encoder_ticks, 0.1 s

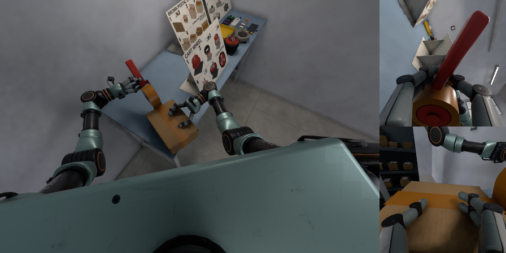R joints 26 -3 56 68 -111 -22, 448 -4 119, -42 87 -25, 88 46 13, 60, tips 0 -39 146, 12 37 147, -12 38 147. L joints 30 13 56 99 -73 67, 658 144 202, 41 -91 -6, -29 -19 94, 19, tips 0 16 145, 12 -15 146, -12 -25 148. Torso joints 796. Base. Camera 112 -11 716, 42 -8 -90, -19 -98 0
2346,2011,2681,2826,786,1792,60,0,-39,146,12,37,147,-12,38,147,2384,2197,2680,3175,1221,2807,19,0,16,145,12,-15,146,-12,-25,148,796,0,0,2048

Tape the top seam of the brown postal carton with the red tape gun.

2344,2012,2675,2816,799,1769,57,0,-37,146,12,37,146,-12,38,147,2327,2197,2793,3167,1246,2762,4,0,-2,137,12,-3,141,-12,3,137,795,0,0,2048
